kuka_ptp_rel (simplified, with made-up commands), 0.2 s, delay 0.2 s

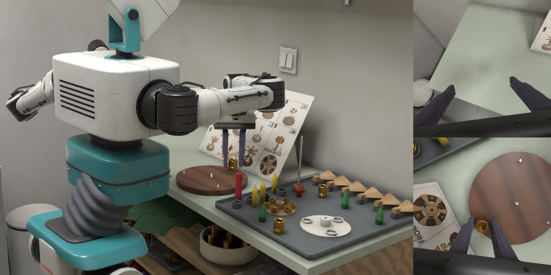R joints 90 0 -96 66 92 -84 -167, 501 42 47, 0 0 -100, -79 61 0, 37. L joints -20 63 47 133 -116 102 -142, 371 474 159, 47 17 -87, 34 -94 0, 128. Torso joints 314. Base. Camera -683 -1168 618, 64 72 -28, 75 -66 2

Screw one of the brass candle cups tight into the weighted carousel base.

R: GRIP(32.9)
